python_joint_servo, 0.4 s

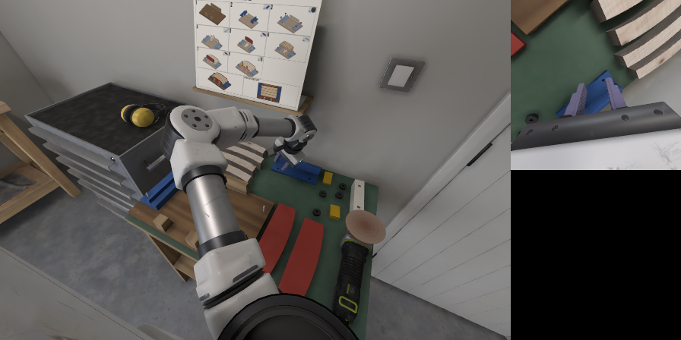R joints -52 108 112 93 95 69 -16, 827 156 115, 22 30 -93, 41 84 36, 36. Torso joints 668. Base. Head 22 45. Camera 246 30 662, 66 27 -71, 37 -93 0
arm.servo_j([-0.905, 1.884, 1.953, 1.624, 1.659, 1.206, -0.283])
arm.gripper.move(0.036)
torso.move(0.668)
base.move(0.000, 0.000, 0.000)
head.move(0.384, 0.784)

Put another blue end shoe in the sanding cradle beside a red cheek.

arm.servo_j([-0.802, 1.880, 1.972, 1.573, 1.674, 1.223, -0.031])
head.move(0.382, 0.784)
